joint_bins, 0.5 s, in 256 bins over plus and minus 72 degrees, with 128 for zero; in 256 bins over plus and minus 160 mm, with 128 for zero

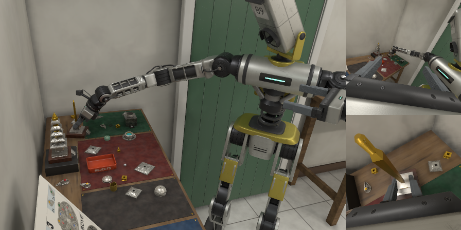R joints -1 69 4 52 -133 46 39, 339 -804 52, 27 -57 -77, -90 -44 1, 29. L joints 58 31 -20 93 -50 84 -35, 420 88 441, -25 -97 -7, -96 24 12, 110. Torso joints 424. Base. Camera 1244 84 750, -81 -36 -46, -43 90 6

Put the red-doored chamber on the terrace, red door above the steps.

127 128 129 129 128 128 129 116 128 128 128 128 128 128 128 255 128 128 128 128
